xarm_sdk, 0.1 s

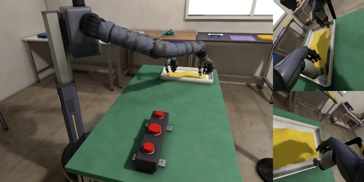R 732 -342 62, -2 0 -100, 98 21 -2, 29, tips 15 26 124, 21 70 125, 4 72 125, -12 72 122, -28 74 110. L 572 -202 64, -2 0 -100, -99 14 2, 30, tips 15 -26 124, 21 -70 125, 4 -72 125, -13 -72 122, -28 -74 109. Base. Camera -181 -1206 542, 39 80 -46, 89 -45 -3
right.set_servo_cartesian([731.8, -342.4, 61.7, -178.8, -0.4, 102.1])
right.set_gripper_position(259)
right.move_thumb(15.4, 26.3, 123.7)
right.move_index(20.9, 69.6, 125.3)
right.move_middle(4.1, 71.5, 125.1)
right.move_ring(-12.4, 71.8, 121.7)
right.move_little(-27.9, 73.7, 109.6)
left.set_servo_cartesian([572.0, -202.0, 64.1, 178.7, 0.1, -97.8])
left.set_gripper_position(262)
left.move_thumb(15.4, -26.1, 124.0)
left.move_index(21.2, -69.5, 125.4)
left.move_middle(4.2, -71.8, 125.1)
left.move_ring(-12.5, -71.7, 121.8)
left.move_little(-27.9, -73.8, 109.5)
base.move(0.0, 0.0, 0.0)

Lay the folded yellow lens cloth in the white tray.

right.set_servo_cartesian([731.2, -340.9, 56.8, -178.0, -0.5, 102.3])
right.set_gripper_position(304)
right.move_thumb(14.8, 21.9, 124.3)
right.move_index(20.9, 71.1, 125.6)
right.move_middle(4.1, 71.1, 124.6)
right.move_ring(-12.5, 71.6, 121.7)
right.move_little(-27.8, 73.6, 109.5)
left.set_servo_cartesian([572.8, -202.5, 59.3, 178.1, 0.1, -98.0])
left.set_gripper_position(297)
left.move_thumb(14.7, -22.8, 124.3)
left.move_index(21.2, -70.8, 125.0)
left.move_middle(4.2, -71.4, 124.6)
left.move_ring(-12.6, -72.0, 121.8)
left.move_little(-27.9, -73.6, 109.5)
